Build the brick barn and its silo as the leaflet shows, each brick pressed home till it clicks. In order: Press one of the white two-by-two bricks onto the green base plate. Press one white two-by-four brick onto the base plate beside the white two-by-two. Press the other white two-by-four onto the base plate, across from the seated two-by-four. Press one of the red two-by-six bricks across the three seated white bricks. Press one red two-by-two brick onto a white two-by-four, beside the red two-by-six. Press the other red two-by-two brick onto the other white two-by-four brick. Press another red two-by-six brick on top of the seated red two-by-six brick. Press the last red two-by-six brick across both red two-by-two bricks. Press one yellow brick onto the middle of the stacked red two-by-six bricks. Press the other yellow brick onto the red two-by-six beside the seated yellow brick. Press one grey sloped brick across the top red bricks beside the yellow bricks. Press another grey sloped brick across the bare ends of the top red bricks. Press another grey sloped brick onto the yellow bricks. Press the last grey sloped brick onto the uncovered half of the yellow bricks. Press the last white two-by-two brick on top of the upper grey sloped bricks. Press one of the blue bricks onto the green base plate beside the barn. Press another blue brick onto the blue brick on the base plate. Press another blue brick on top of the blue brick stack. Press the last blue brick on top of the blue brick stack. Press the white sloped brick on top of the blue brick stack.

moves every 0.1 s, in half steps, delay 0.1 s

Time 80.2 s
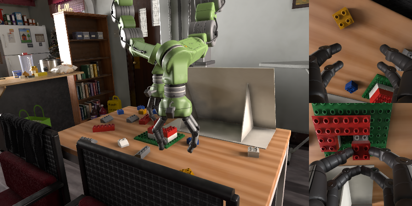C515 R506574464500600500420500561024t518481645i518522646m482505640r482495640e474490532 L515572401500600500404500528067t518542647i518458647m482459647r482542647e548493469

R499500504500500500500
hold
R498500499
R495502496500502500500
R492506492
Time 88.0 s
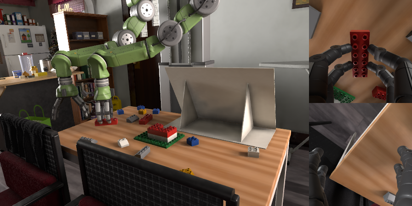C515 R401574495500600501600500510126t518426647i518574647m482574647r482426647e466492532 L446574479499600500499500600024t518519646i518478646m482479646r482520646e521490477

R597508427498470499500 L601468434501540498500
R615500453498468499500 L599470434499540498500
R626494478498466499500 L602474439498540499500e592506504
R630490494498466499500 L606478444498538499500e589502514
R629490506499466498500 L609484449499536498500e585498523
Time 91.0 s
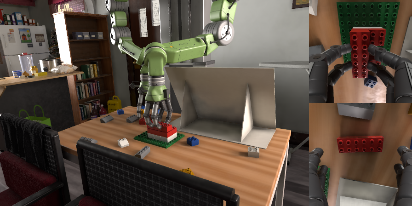C515 R491576504500600500536500593126t518426647i518574647m482574647r482426647e456485565 L502572449499600499563501578024t518519645i518478645m482479645r482520645e568493486

R499500496 L513538506
hold
hold
R499506498t500503500i500497500m500497500r500503500 L507524504503500497500t500476489i500535483m500535483r500466483
R498516499t500508500i500492500m500491500r500509500 L506510502502500499500t500491497i500513496m500513496r500487496
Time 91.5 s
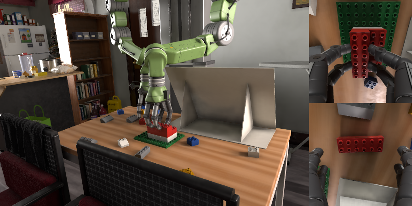C515 R491576504500600500537500593126t518426647i518574647m482574647r482426647e456485565 L502573449499600499563501578024t518519645i518478645m482479645r482520645e567493486

R500524500t500511500i500489500m500488500r500512500e496518499 L502504501t500501500i500501500m500501500r500500501e502498501
R499528502t500510500i500490500m500489500r500511500e498512501 L502500501t500501500i500501500m500501500r500501500e502500501
R500526500t500508499i500490499m500489499r500511499 L502498501500500500500t500501500i500499500m500499500r500501500
R500520500t500506500i500490500m500489500r500511500 L502496501t500502500i500499500m500499500r500501500
R502512501t500505500i500490500m500489500r500511500 L502482501t500505500i500495500m500495500r500505500
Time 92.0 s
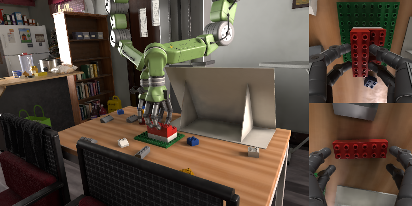C515 R491583504500600500536500593100t518441647i518557647m482556647r482444647e456488565 L502572449499600500563500578030t518522646i518476646m482477646r482523646e568493486

Rt500506500i500496500m500495500r500505500 L500468500t500513500i500488500m500487500r500513500
Rt500503500i500501500m500495500r500505500 L500476500t500517501i500484500m500484500r500517500
Rt500509501i500481500m500482499r500518499 L502492501t500514501m500487501r500514501
R500502500t500522500i500459495m500463494r500537494 Li500493500m500492500
Rt500535496i500444485m500452485r500548485
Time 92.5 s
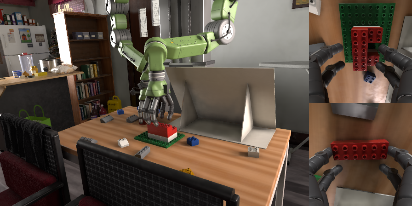C515 R491584504500600500537500593090t518445647i518551647m482539646r482461646e456488564 L503568449499600500563500578064t518540647i518460646m482460647r482540647e569492486

Rt500533498i500453490m500471491r500529491e495516503
Rt500535495i500454489m500490497r500510497
Rt500527498i500465494m500510505r500491505 L498502499
Rt500520499i500473497m500516506r500484506
Rt500516500i500477498m500519506r500481506
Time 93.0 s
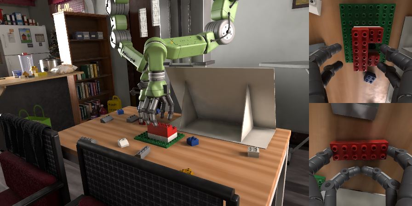C515 R491584504500600500536500593089t518446646i518551647m482514642r482486642e456489564 L502568449499600500563500578067t518542647i518459646m482458646r482541647e568492486

Rt500513500i500480499m500515504r500484504
Rt500511500i500482499m500511502r500489502
Rt500510501i500484500m500508501r500492501 L500500500
R500488500t500518500i500472498m500494498r500506498 L501490496500498500500
R501468498500498500500t500531497i500455491m500475492r500525492 L501474490500496500500
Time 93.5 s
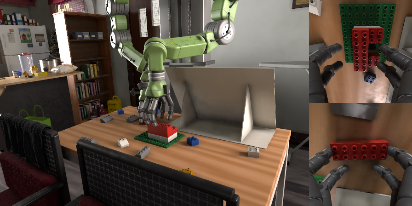C515 R491584504500600500536500593090t518445646i518552646m482531646r482469646e456489564 L502568449499600500563500578067t518542647i518459646m482458646r482541647e568492486

R506450485500486500500t500544492i500439481m500461482r500539482 L505468466500488500500
R511440466500466500500t500544492i500438480m500470485r500531485 L511476430500474500500
R515442446500450500500m500487494r500514494 L515490400501464498500
R517452430499438502500i500439480m500489496r500510496 L520504383501458498500
R518460420501432502500r500511496 L526514374498454499500
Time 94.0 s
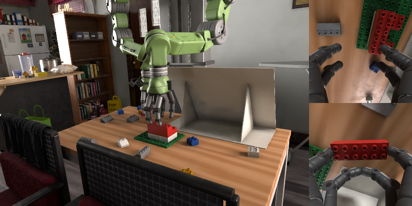C515 R494569493500600499502501600088t518447646i518552646m482506638r482495638e460488560 L506563429499600501541499591067t518542647i518459646m482458646r482541647e558492484

R519464416502430501500 L532520374498450499500
R530472413500430500500 L542522377499450498500
R548482409500426500500 L550520379499450498500
R559492412500428500500 L554522386498452499500
R561506419500432500500 L555528399498456499500
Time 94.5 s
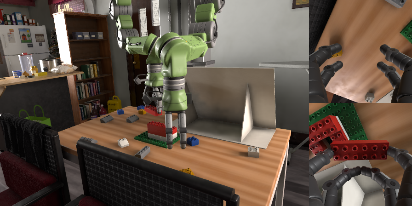C515 R503563472500600500445500584088t518447646i518552646m482506639r482495639e469490543 L516568399500600501501499600067t518542647i518459646m482458646r482541647e548494469

R550522439498448499500 L543534425496466499500
R530534467498470499500 L524538457496480499500
R511530491498488499500 L511530484
R501514502 L502514501
hold
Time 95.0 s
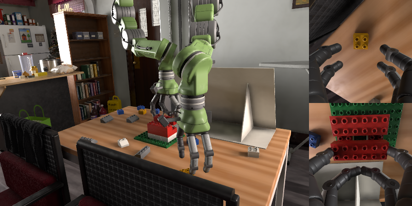C515 R512569460499600500421499561088t518447646i518552646m482506639r482495639e477492527 L524576384500600501480499598067t518542647i518459646m482458646r482541647e546494456

hold
hold
hold
hold
R499502502
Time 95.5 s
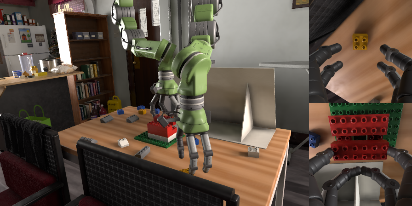C515 R512569460500600500421500562088t518447646i518552646m482506639r482495639e477492528 L524576384500600500480500598067t518542647i518459646m482458646r482541647e546494456

hold
R499500504
hold
hold
R497502497500498500500
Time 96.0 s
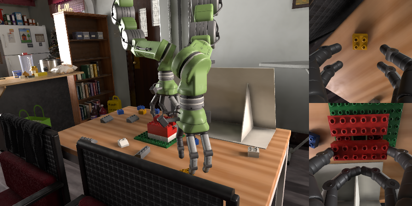C515 R511570461500600500421500562088t518447646i518552646m482506639r482495639e477492528 L524576385500600500480500598067t518542647i518459646m482458646r482541647e546494456

R492504492
R494506492
R497506495
R498504499
R499506502
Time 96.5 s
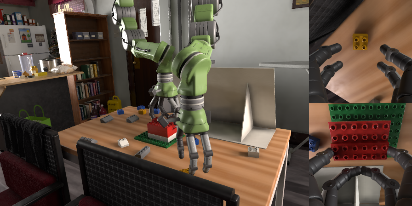C515 R510571459500600500421500561088t518447646i518552646m482506639r482495639e477492526 L524576385500600500480500598067t518542647i518459646m482458646r482541647e546494456

R499514504
R499520504502500501500
R496522507
R495528509504500499500
R495532511
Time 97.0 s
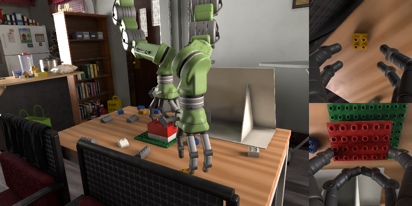C515 R510573458500600500421500561088t518448646i518552646m482506639r482495639e478493526 L524576385500600500480500598067t518542647i518459646m482458646r482541647e546494456

R493530511 L501500498
Re501518498
R493530511506500500500
hold
hold
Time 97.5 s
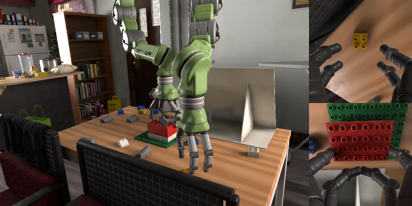C515 R510574458500600499421501561088t518449645i518553645m482506639r482495639e477494526 L524576385500600500480500598067t518542647i518459646m482458646r482541647e546494456

R496518507504500499500t500522499i500466497m500494497r500506497 L499508498500498500500t500494500i500506500m500506500r500495499
R499508504502500501500t500499500i500500501m500499500r500501500 L499516498t500489500i500511500m500511500r500489499
R500504500i500501500m500501500r500499500 L499524498t500488500i500512500m500512500r500488500
R500500500t500499500m500501500r500499500 L501528498t500488500i500512500m500512500r500488500
R499498502t500498500i500500501m500502500r500498500 L500524500t500488500i500512500m500512500r500488500
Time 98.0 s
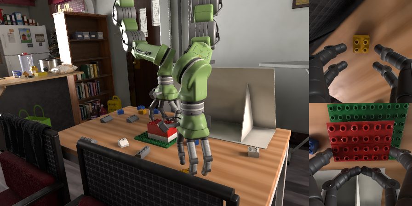C515 R511574458499600500421500561093t518447645i518556645m482508639r482493639e478494526 L524581384500600500479500598041t518528647i518471646m482470646r482529646e545495454

R499492502t500497500i500501501m500502500r500498500e499506502 L501518504t500488500i500511500m500512500r500488500e499498498
R499478502t500493500i500506501m500517504r500483504 L499508504t500495500i500511500m500511500r500489500
R501468502t500490500i500510500m500531506r500469506 L501506504t500494498i500508498m500507498r500493498
R499476502t500490501i500514500m500541506r500459506 Lt500482492i500526489m500522490r500479490
R499492502t500493501i500509500m500536503r500464503 Lt500470485i500540477m500534479r500466479
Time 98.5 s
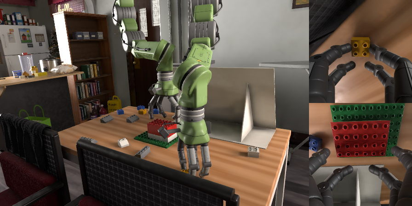C515 R511569458500600500421500561111t518437645i518564646m482530645r482471645e477494526 L524584384499600499479500598027t518521647i518478647m482485645r482515645e545495453

Rt500498501i500502501r500476501 Lt500468482i500544473m500532479r500468479
Rt500502500i500497500m500511499 Lt500466481i500546472m500527482r500473482
R499498502t500512500i500496500m500497499r500504499 L501500504t500466482m500527483
R495484503t500519500i500492500m500489500r500510500 L501484504r500474483
R486468505498506499500i500488500m500488500r500511500 L498466508501502498500
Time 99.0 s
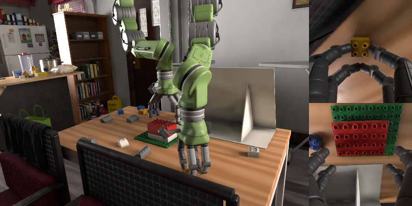C515 R510568458500600500421500561110t518441647i518567646m482556646r482445647e477494526 L524584384500600500479500598024t518519646i518479646m482495640r482505640e545495454

R459466514498520499500t500507500i500488500m500489500r500511500 L490442520500510500500e505498528
R426472519500534500500t500502500i500488500m500495500r500504500 L482428543500522500500e510500546
R406480526500548500500t500502500i500488500m500496500r500505500 L469422568500536500500e512500561
R396488530500558500500t500505500i500488500e490496528 L463426583501546498500e516492564
R399492526501556502500t500499500i500495500m500494500r500506500e493506542 L467434584502548499500
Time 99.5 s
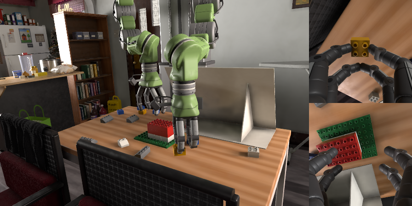C515 R491561463501600500447501585076t518454647i518546646m482543646r482457647e472491537 L518565397500600499504501600024t518519646i518479646m482495641r482505640e548494468

R412492519499550502500t500511499i500480498m500477497r500523496e500504531 L472442571502544501500e509496527
R435496511499538502500t500501500i500498500m500501500r500499500 L479458552502534501500
R457498507501526502500t500504500i500496500m500501500r500499500 L488472536502524501500
R479498502501514502500t500499500i500507501m500511501r500489501 L494486521502514501500
hold
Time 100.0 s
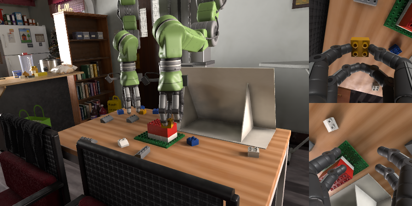C515 R475559466500600500475500597063t518459647i518538646m482537646r482463646e472491542 L513555409500600500530500595024t518519646i518479646m482495641r482505640e551493476

R498500499t500499500
Rr500498500
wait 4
L501498502
hold
hold
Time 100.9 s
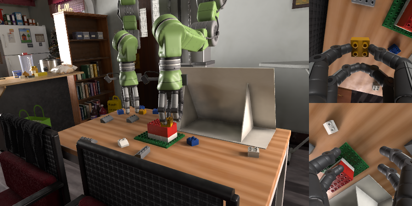C515 R475559465500600500476500597067t518458646i518542647m482541647r482459646e472491542 L513554410500600500531500595024t518519646i518479646m482495641r482505640e552493476

L499500502
B497501496
B489502485
B477505469
B466508453
B457511441
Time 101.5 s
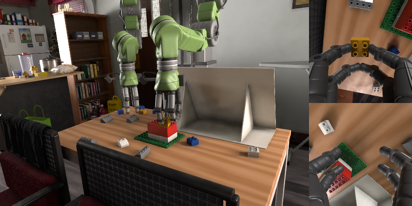C515 R475560470500600501480499598068t518458646i518542647m482541647r482459646e477491548 L510555412500600501536499593024t518519646i518479646m482495641r482505640e553493478

B452512435
B450513432
B452513433
B457512440
B465509451
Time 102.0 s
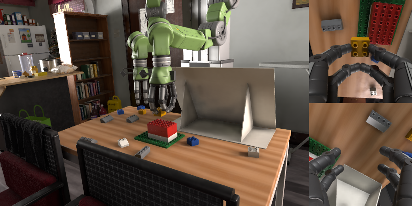C515 R486559500500600500504500600068t518458646i518542647m482541647r482459646e506491573 L507554436500600500557500582024t518519646i518479646m482495641r482505640e563493488

B475506464
B487503480
hold
hold
hold
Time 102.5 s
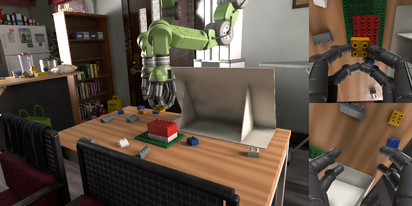C515 R494559511499600500516500599068t518458646i518542647m482541647r482459646e521492582 L507554445500600500566500575024t518519646i518479646m482495641r482505640e568493491

Re499502502 Le502492501
hold
hold
hold
hold
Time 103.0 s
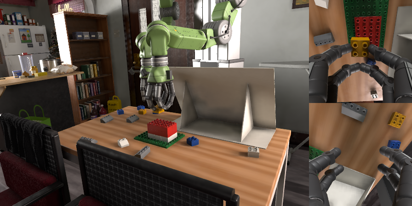C515 R493559511500600500516500599068t518458646i518542647m482541647r482459646e520492583 L506555445500600500566500575024t518519646i518479646m482495641r482505640e568492491

hold
R493506517500506500500 L505510489500494500500
R485512539500516500500 L515518477500488500500
R478524566500526500500 L536524475
R472534586500532500500 L550528476
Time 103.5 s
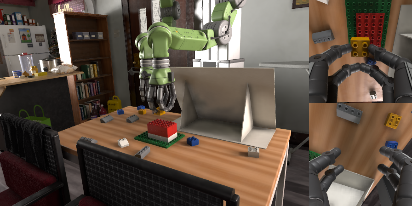C515 R491561515500600500521500598068t518458646i518542647m482541647r482459646e522492585 L507557442500600500562500578024t518519646i518479646m482495641r482505640e567492491

R475544593500534500500 L541532486
R477552585499532502500 L522532496
R485552556501522502500 L509520498
R493546525502510501500
R498526506
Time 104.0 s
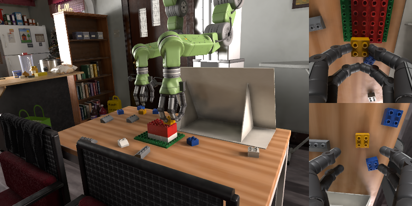C515 R484573535500600500547500588068t518458646i518542647m482541647r482459646e532492593 L516564439500600500562500579024t518519646i518479646m482495641r482505640e570494493

R500508500
R500500500499500502500
hold
hold
L493484504
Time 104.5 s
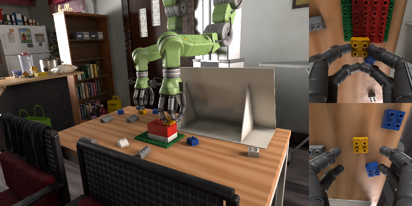C515 R484576536500600500548500588068t518458646i518542647m482541647r482459646e532493593 L516564439500600500562500579024t518519646i518479646m482495641r482505640e570494493

L485474508
L486492513
L492516514
L495518509
hold
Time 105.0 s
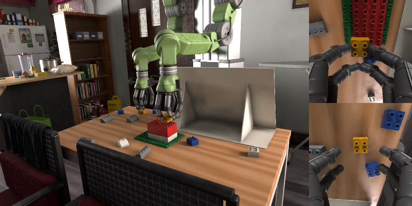C515 R484576536500600500548500588068t518458646i518542647m482541647r482459646e532493593 L513563441500600500562500579024t518519646i518479646m482495641r482505640e570493492

hold
hold
L494484507
L489474511
L486494513
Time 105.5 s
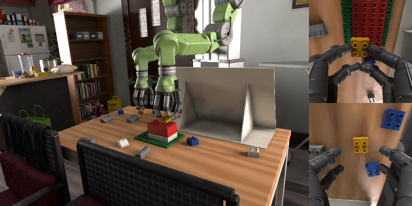C515 R484576536500600500548500588068t518458646i518542647m482541647r482459646e532493593 L511561442500600500562500579024t518519646i518479646m482495641r482505640e570493492

L489518511
L494518507
hold
hold
hold
L494486507
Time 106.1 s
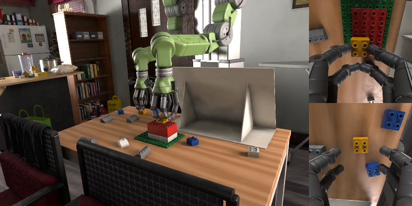C515 R484576536500600500548500588068t518458646i518542647m482541647r482459646e532493593 L509564444500600500562500579024t518519646i518479646m482495641r482505640e569493492

L489476511
L486494513
L489518511
L492518506
hold
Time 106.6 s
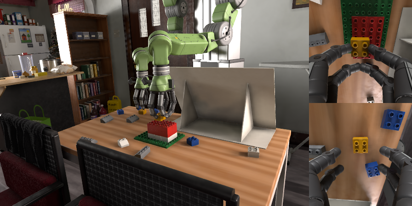C515 R484576536500600500548500588068t518458646i518542647m482541647r482459646e532493593 L507563446500600500562500579024t518519646i518479646m482495641r482505640e568493491

hold
hold
L502504501t500467483i500546471
L502510501
L502512501
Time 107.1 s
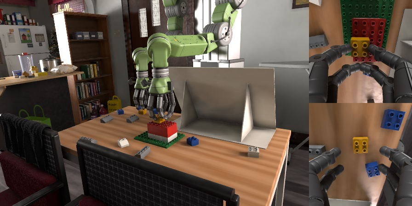C515 R484576536500600500548500588068t518458646i518542647m482541647r482459646e532493593 L506565446500600500562500579024t518519646i518479646m482495641r482505640e568493491

L502510501
L502512501
L502516501
L503518503501500498500
L505520504499500496500
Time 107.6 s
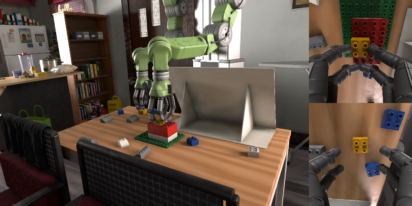C515 R484576536500600500548500588068t518458646i518542647m482541647r482459646e532493593 L506568446500600500562500579024t518519646i518479645m482495641r482505640e568494491

L505518504
hold
Lt500466481i500546473
hold
R500500500t500503500i500497500m500497500r500503500 Lt500474488i500536483m500521488r500479488
R500506500t500508500i500492500m500492500r500508500 L503510503501500498500t500491497i500514496m500508496r500492496
R500516500t500512500i500488500m500488500r500512500 L502504501500500500500t500501500i500501500m500499500r500501500
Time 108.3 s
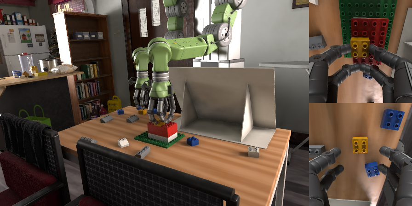C515 R484576536500600500548500588067t518459647i518541647m482541647r482459646e532493593 L506568446500600500562500579024t518519646i518478646m482495641r482505641e568494491

R500524500t500512500i500488500m500488500r500512500 L502500501t500502500i500500501
R502528501t500512500i500488500m500488500r500512500 L502498501t500502500i500499500m500499500r500501500
R502524499t500512500i500487500m500488500r500512500 Lt500502500i500499500m500499500r500501500
R502520501t500512500i500487500m500488500r500512500 L499494502500500500500t500505500i500495499m500492501r500508501
R501512502t500504499i500493498m500494498r500506498 L499480502t500511501i500488500m500481504r500519504
